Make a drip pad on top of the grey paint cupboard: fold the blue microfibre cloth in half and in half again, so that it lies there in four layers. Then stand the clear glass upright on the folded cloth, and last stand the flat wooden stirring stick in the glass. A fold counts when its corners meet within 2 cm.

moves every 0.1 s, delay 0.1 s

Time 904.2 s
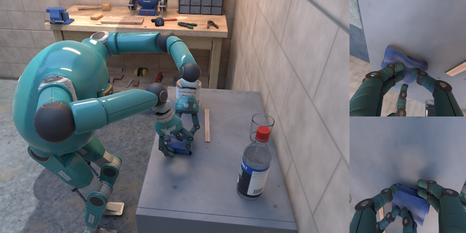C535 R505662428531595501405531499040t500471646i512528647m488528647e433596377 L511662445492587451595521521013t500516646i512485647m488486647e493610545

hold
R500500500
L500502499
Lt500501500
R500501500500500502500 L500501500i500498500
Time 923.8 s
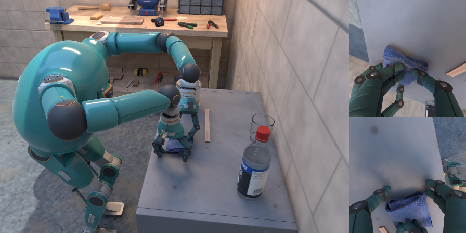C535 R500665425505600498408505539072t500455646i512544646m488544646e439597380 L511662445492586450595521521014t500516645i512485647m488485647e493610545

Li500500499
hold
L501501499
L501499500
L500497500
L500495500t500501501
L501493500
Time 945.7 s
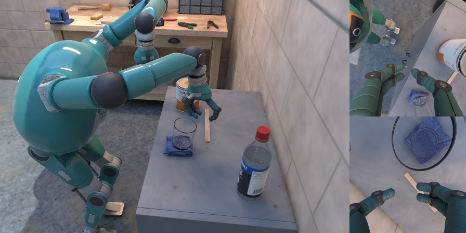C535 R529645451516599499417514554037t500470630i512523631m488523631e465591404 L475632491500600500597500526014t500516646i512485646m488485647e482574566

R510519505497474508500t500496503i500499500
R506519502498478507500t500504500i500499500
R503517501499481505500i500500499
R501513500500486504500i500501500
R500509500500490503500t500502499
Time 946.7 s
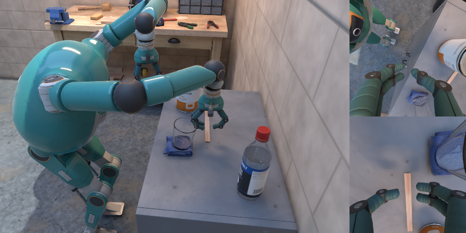C535 R533657453500600500400500507030t500476629i512523631m488523630e472599411 L475632491500600500597500526014t500516646i512485646m488485647e482574566

R502471501t500487507i500518513m500518513
R502470501t500477516i500525516m500525516
R501468501t500473514i500525512m500525512
R500468499t500477508i500518504m500518504e496483507
R494471495501500501500i500510501m500510501
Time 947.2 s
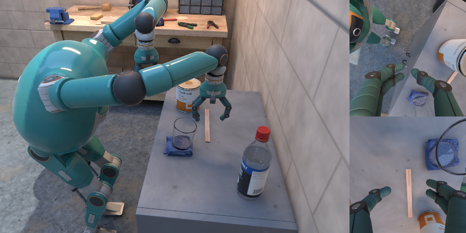C535 R534640454500600500400500507088t500448645i512553647m488553647e471591414 L475632491500600500597500526014t500516646i512485646m488485647e482574566

R488476490501500502500i500505500m500505500
R482485485502500503500
R477493482503500504500
R474499480503501505500
R475501480502500505500
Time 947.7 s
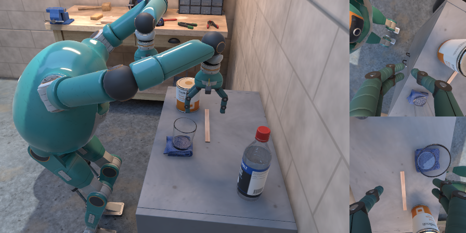C535 R526631448496600503400496507103t500439646i512560647m488560647e466588408 L475632492500600499597500526014t500516646i512485646m488485647e482574566

R476501482502500504500
R477500483502500504500
R482500486502500503500
R487500490501500502500
R493500495501500502500
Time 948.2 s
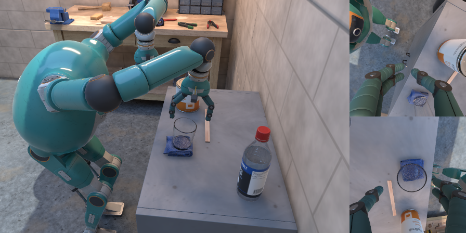C535 R513632438489599507401489507104t500439645i512560647m488560647e456589396 L475632491500600499597500526014t500516646i512485646m488485647e482574566

hold
hold
hold
R498512500
R497524501
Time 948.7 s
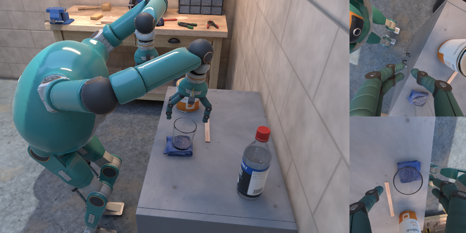C535 R512632437488599508401487507104t500439645i512560647m488560647e456590395 L475632491500600500597500526014t500516646i512485646m488485647e482574566

R496530501
R496529501
R497524501
R498517501
R498509501
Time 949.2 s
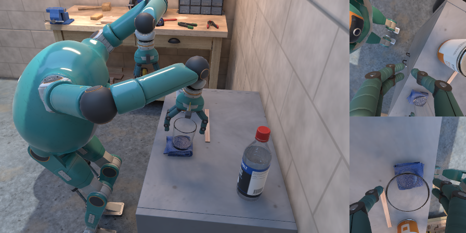C535 R510645437488599508401487507104t500439645i512560647m488560647e455594392 L475632491500600500597500526014t500516646i512485646m488485647e482574566

hold
hold
Rt500506500i500496500m500496500
Rt500513500i500489500m500489500
Ri500488500m500488500
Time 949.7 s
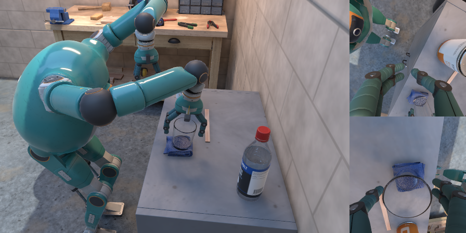C535 R509648438488599508401487507099t500442646i512558647m488558647e455595391 L475632491500600500597500526014t500516646i512485646m488485647e482574566

Rt500508500i500489500m500488500
Rt500504500i500488494m500488494
Rt500503500i500488490m500488490
Rt500505497i500489486m500489486
Rt500499500i500500501m500500501
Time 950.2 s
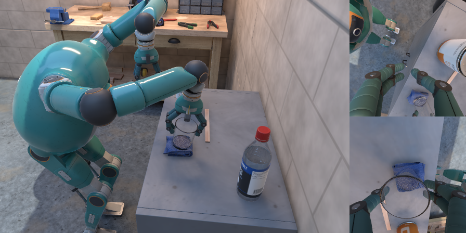C535 R510648438488599508401487507071t500451645i512539640m488539640e455595391 L475632491500600500597500526014t500516646i512485646m488485647e482574566

Rt500509500i500497505m500497505
Rt500518501i500492506m500492506
Rt500519499i500487501m500487501
Rt500518498i500484495m500484495
hold
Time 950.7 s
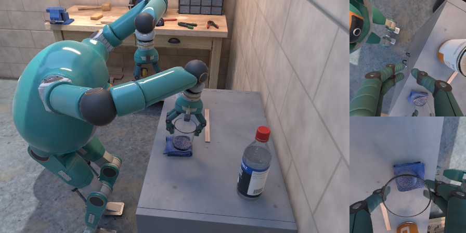C535 R509648438488599508401487507069t500454646i512540643m488539643e455595391 L475632491500600500597500526014t500516646i512485646m488485647e482574566

Rt500519498
Ri500486497m500487497
R500500500499500499500
R497498501498500497500
R495496502497500495500e492492497
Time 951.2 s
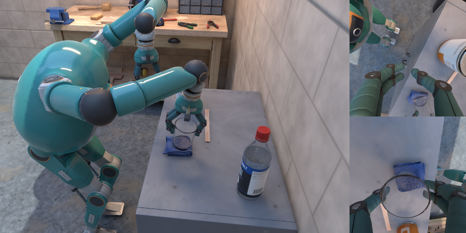C535 R509648438490599506401489507069t500453645i512539641m488539641e454595391 L475632491500600500597500526014t500516646i512485646m488485647e482574566

R493494502496500494500
R492494503496500494500
R493498503497500495500
R494502502498500496500
R497504501
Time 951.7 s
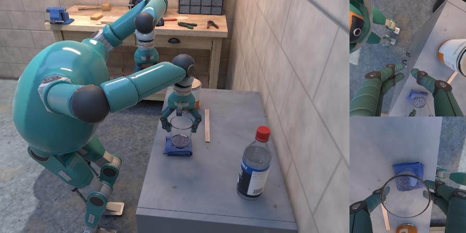C535 R506646439499600501400499507069t500453645i512539641m488539641e451592390 L475632491500600500597500526014t500516646i512485646m488485647e482574566

R499505500
hold
R500501500
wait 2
R500501500
hold
R500502500
R500502500
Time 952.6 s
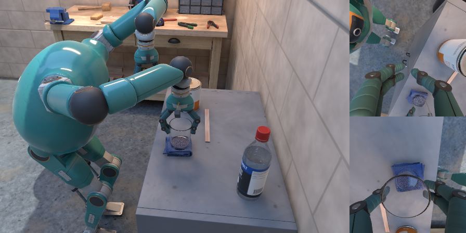C535 R506648439500600500400500507069t500453645i512539641m488539641e450592389 L475632491500600500597500526014t500516646i512485646m488485647e482574566

hold
R500502500
hold
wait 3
R500501500499500500500t500513499i500491499m500492499
R500500500t500503500i500498500m500498500
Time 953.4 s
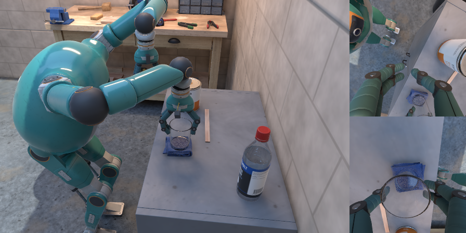C535 R506649439500600500400500507069t500453645i512539641m488539641e450593389 L475632491500600500597500526014t500516646i512485646m488485647e482574566

Rt500499500i500501502m500501502
R500500500t500498500i500502504m500502504
Rt500497500i500503505m500503505
Rt500495500i500506504m500506504
Rt500488500i500514502m500514502
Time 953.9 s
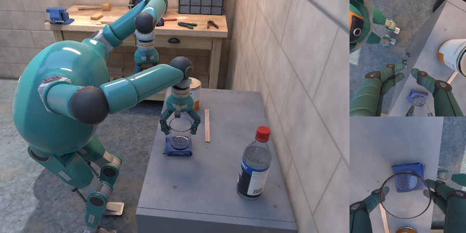C535 R506649439500600499400500507076t500450645i512543646m488543646e451592389 L475632491500600500597500526014t500516646i512485646m488485647e482574566

Rt500490500
Rt500496500m500509500
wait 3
Ri500501500
R500499500t500497500i500504500m500504500
R502492498501500500500
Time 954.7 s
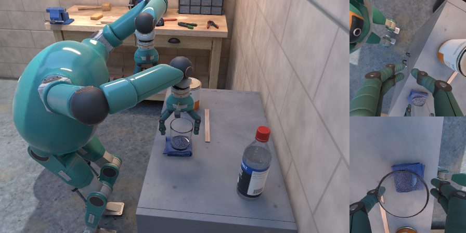C535 R506649439500600499400500507097t500442645i512556647m488556647e451592389 L475632491500600500597500526014t500516646i512485646m488485647e482574566

R505484497
R505476497
R504470499
R506471502
R510477505
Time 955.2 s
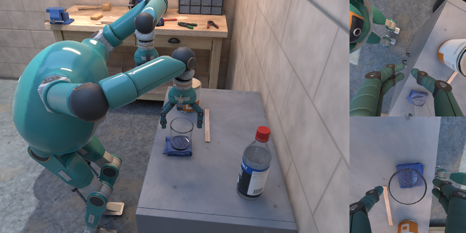C535 R507639438500600500400500507103t500439645i512560647m488560647e451590390 L475632491500600500597500526014t500516646i512485646m488485647e482574566

R513487508
R513495509
R508499505
hold
R500500500
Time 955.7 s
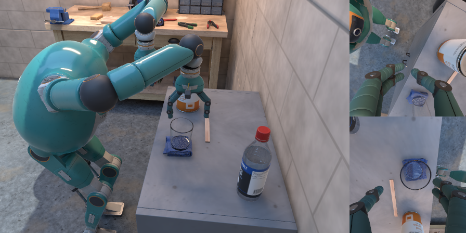C535 R513632441500600500400500507103t500439645i512560647m488560647e455588396 L475632492500600500597500526014t500516646i512485646m488485647e482574566

hold
R502500501t500507500i500497500m500497500
R511501507t500514500i500489500m500489500
R520502513e516498518
R528503518i500489500m500489500e521497526
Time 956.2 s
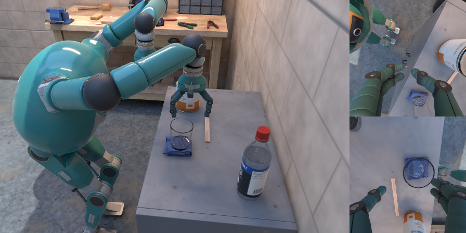C535 R517632444500600500400500507084t500451645i512552647m488552647e459588400 L475632491500600500597500526014t500516646i512485646m488485647e482574566

R532505520i500489495m500489495
R531513519t500502500i500489492m500489492
R527521516t500504497i500487485m500487485
R519530510t500507493i500488488m500488488
R510536505t500508490i500489492m500489492
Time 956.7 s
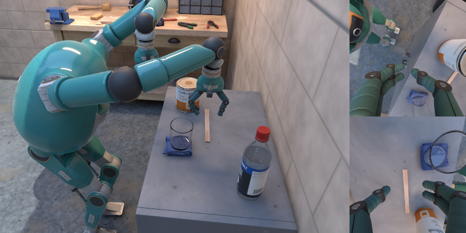C535 R532641453500600500400499507058t500457643i512532633m488532634e470592413 L475632492500600500597500526014t500516646i512485646m488485647e482574566

R503535501t500512487i500491497m500491497
R500531499t500510490
R499524499t500508494
R500517500t500505498
R500509500t500505500
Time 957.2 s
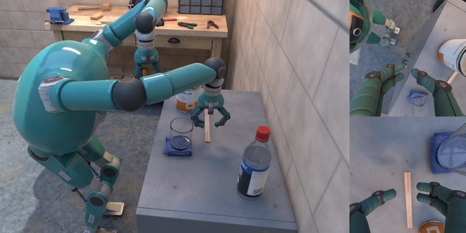C535 R533656453500600500400500507035t500471629i512524631m488524631e472598411 L475632491500600500597500526014t500516646i512485646m488485647e482574566

Rt500498503
Rt500503500
hold
R500502500
R500511500
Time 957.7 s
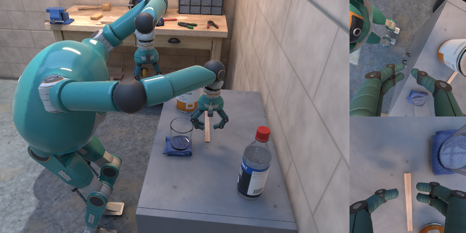C535 R533657453500600500400500507032t500475630i512523631m488524631e472599410 L475632491500600500597500526014t500516646i512485646m488485647e482574566

R500521500t500501500
R500526501499500500500
R499525501499501500500
R499520501
R500514500
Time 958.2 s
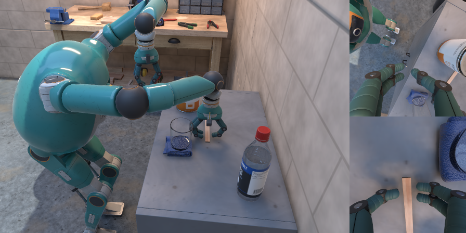C535 R533668454500600499400500508031t500476629i512523631m488524631e473603410 L475632491500600500597500526014t500516646i512485646m488485647e482574566

R500508500
R500506500
R500504500
Ri500500501
R500503500m500500502
Rt500500501
Ri500500502
hold
Rt500504500i500496501m500496501
R501503500t500505500i500495500m500495500
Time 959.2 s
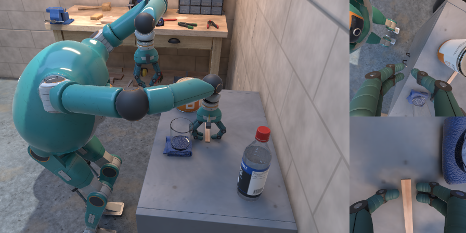C535 R533670454500600500400500508030t500476629i512523630m488523630e473604410 L475632491500600500597500526014t500516646i512485646m488485647e482574566

R501502500i500495500
R500501499t500503500i500495500m500495500
Rt500502500i500496500
Rt500502500i500496500m500496500
Rt500503500i500496500m500496500
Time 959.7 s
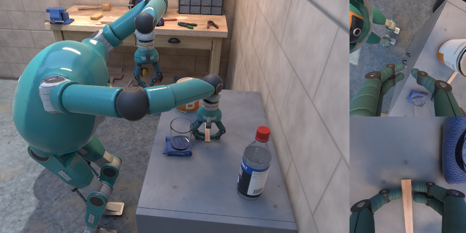C535 R533670454500600500400500508017t500481629i512516630m488516630e473604410 L475632491500600500597500526014t500516646i512485646m488485647e482574566

Rt500504501i500496501m500496501
Rt500499500i500501500m500496500
Rt500501499i500499499m500499499
Rt500502498i500498498
R501501500i500498499
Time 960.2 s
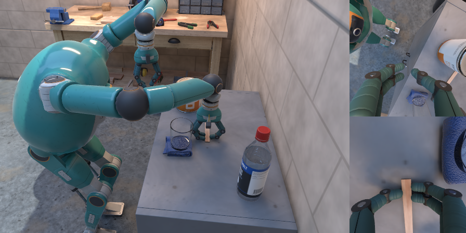C535 R533670454500600500400500508015t500482629i512514630m488513630e473604410 L475632491500600499597500526014t500516646i512485646m488485647e482574566

Rt500504499i500497500m500498500
hold
Rt500503499
R500500500i500497499m500497499
R500494500
R501485500
R503471499500498498500
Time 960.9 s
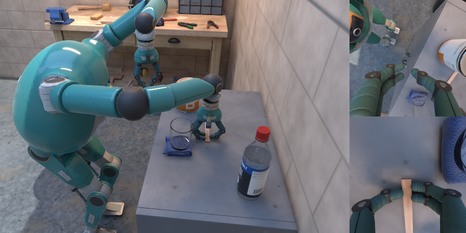C535 R533669454500600500400500508013t500484629i512513630m488513630e473604410 L475632491500600500597500526014t500516646i512485646m488485647e482574566

R505462497499494496500t500504499i500496499m500497499
R510456494497490493500
R515455492496486490500t500505498i500496498m500496498
R517456491495484489500t500506497i500495498m500495498
R517459491494484489500t500507496i500494497m500494497
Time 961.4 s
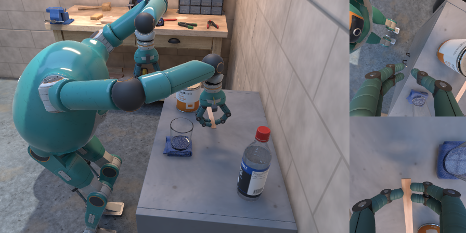C535 R537649451510599497401510494012t500484630i512513631m488513630e470596410 L475632491500600500597500526014t500516646i512485646m488485647e482574566

R517460491493484489500
R517460491493484489500
R517460491492484489500
R517461491491485489500e494483504
R517460491490485489500
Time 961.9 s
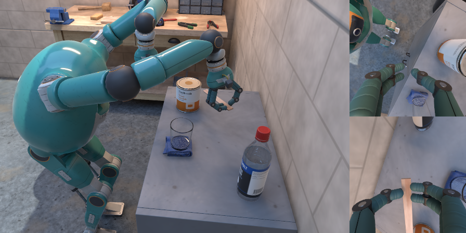C535 R548625446535593491413528460012t500483630i512512631m488512630e467586411 L475632491500600500597500526014t500516646i512485646m488485647e482574566

R517460491490485490500
R515463491489486490500
R512464491488486490500
R506468492488486490500
R501472492488487491500
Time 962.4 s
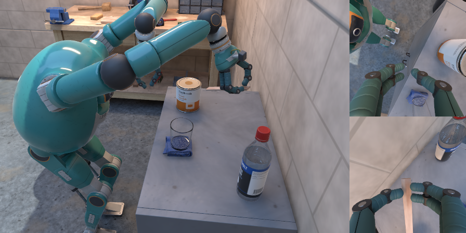C535 R556604441555582485434532432012t500483630i512512631m488512630e463580412 L475632491500600500597500526014t500516646i512485646m488485647e482574566

R494477492488488491500
R488480492487488491500
R482485493487489491500
R477488493487490492500
R472493494487491492500
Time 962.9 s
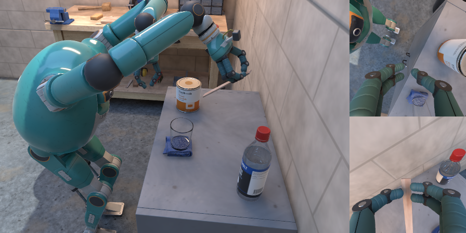C535 R552593437570569482454524415012t500483630i512512631m488512630e456578404 L475632491500600499597500526014t500516646i512485646m488485647e482574566

R469495494487491493500
R469498495488492494500
R472500496489494495500
R476501497491495496500e480502485
R480500497493496497500e483501489
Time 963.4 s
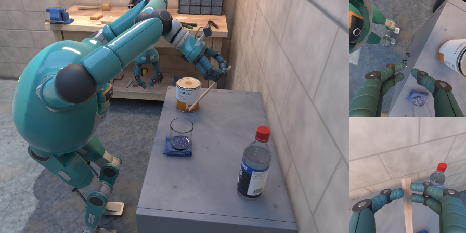C535 R536591434581554479470508405012t500483630i512512631m488512630e443579391 L475632491500600499597500526014t500516646i512485646m488485647e482574566

R485500498495497497500e488501492
R490500498496498498500
R495501499
hold
hold
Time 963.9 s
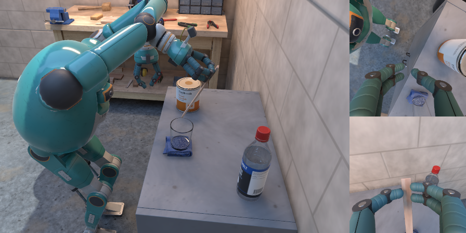C535 R529591432585548478475500403012t500483630i512512631m488512630e437580387 L475632491500600499597500526014t500516646i512485646m488485647e482574566

hold
R502507499
R505516498
R506522497
R504524498500501501500
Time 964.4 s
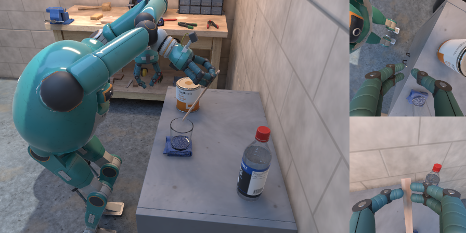C535 R531597432585548478475500403012t500483630i512512631m488512630e437582386 L475632491500600500597500526014t500516646i512485646m488485647e482574566

R500525500
R497525501500500502500
R495524501
R494523502501500502500
R493522502501500503500
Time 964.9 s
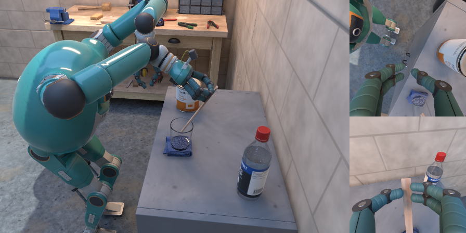C535 R529610432583551478474500403012t500483630i512512631m488512630e438586384 L475632491500600500597500526014t500516646i512485646m488485647e482574566

R494520502e498501499
R495517502501500502500
R496513502
R497509501
R498507501500500501500t500508495
